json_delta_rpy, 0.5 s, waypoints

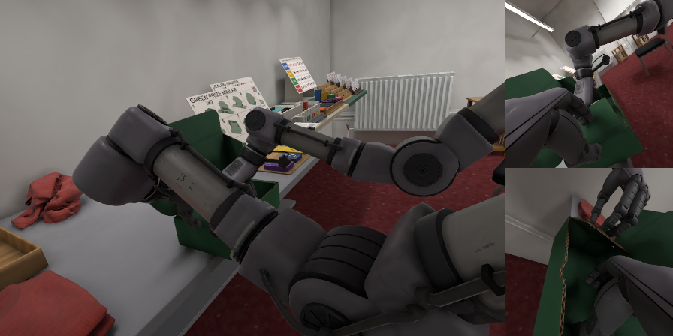R 648 -60 798, 14 -5 -99, 42 91 2, 66, tips 15 6 124, 24 87 125, 5 88 125, -11 41 64, -27 38 58. L 620 65 877, 7 -30 -95, -22 92 -31, 40, tips 15 -21 124, 23 -75 125, 5 -77 126, -11 -40 66, -27 -38 59. Base. Camera 230 396 1150, 57 -74 -36, -81 -57 -11

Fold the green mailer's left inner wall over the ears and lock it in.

{"right": {"position": {"x": -4.4, "y": -1.5, "z": -11.8}, "rotation": {"roll": 0.5, "pitch": 0.2, "yaw": 0.2}, "grip": 0.68, "thumb": {"thumb_x": 0.9, "thumb_y": 0.1, "thumb_z": -0.5}, "index": {"index_x": 0.0, "index_y": 0.5, "index_z": 0.1}, "middle": {"middle_x": 0.0, "middle_y": -0.6, "middle_z": 0.0}, "ring": {"ring_x": -0.1, "ring_y": 0.1, "ring_z": -0.5}, "little": {"little_x": 0.0, "little_y": 0.0, "little_z": 0.1}}, "left": {"position": {"x": -0.9, "y": -6.8, "z": -28.1}, "rotation": {"roll": 0.6, "pitch": 0.1, "yaw": -0.1}, "grip": 0.26, "thumb": {"thumb_x": 0.6, "thumb_y": -10.7, "thumb_z": -1.5}, "index": {"index_x": -0.3, "index_y": 7.7, "index_z": -0.8}, "middle": {"middle_x": 0.0, "middle_y": 10.3, "middle_z": -2.1}, "ring": {"ring_x": 0.0, "ring_y": 0.0, "ring_z": -1.0}, "little": {"little_x": 0.0, "little_y": 0.0, "little_z": -1.0}}, "base": {"forward": 0.0, "left": -0.2, "turn_left": 0.0}}
